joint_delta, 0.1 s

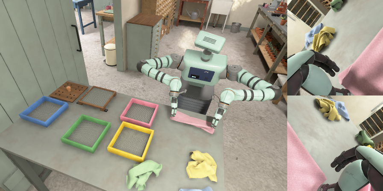R joints 98 68 -71 119 85 -85 94, 566 -130 58, 1 0 -100, 98 19 1, 38, tips 12 14 104, 18 65 105, 4 65 105. L joints 98 69 -72 120 85 -84 94, 565 135 59, 0 0 -100, -98 18 0, 38, tips 13 -14 105, 18 -64 105, 4 -65 105. Torso joints 110. Base. Camera 1404 -91 858, -74 -22 -63, -32 94 4

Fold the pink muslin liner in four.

R494531526520527546395501t500500500 L494531525518528546393501t500500500 B500500500
